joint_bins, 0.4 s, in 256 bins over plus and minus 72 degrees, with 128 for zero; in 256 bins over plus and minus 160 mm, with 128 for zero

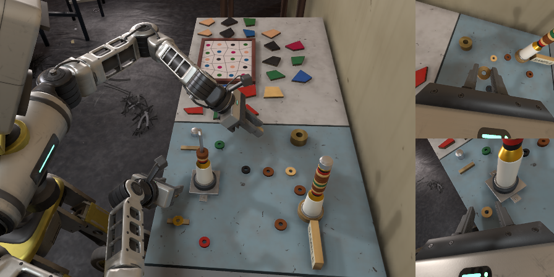R joints 83 19 -104 124 -140 48 54, 328 113 50, 26 66 -71, 93 -37 0, 46. L joints 86 60 -85 112 -130 66 61, 557 262 138, 71 2 -71, 3 -100 0, 28. Torso joints 334. Base. Camera 535 -427 848, -12 66 -74, 99 11 -5

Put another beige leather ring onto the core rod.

127 128 128 128 127 128 128 107 133 143 130 139 152 115 94 41 130 128 128 128
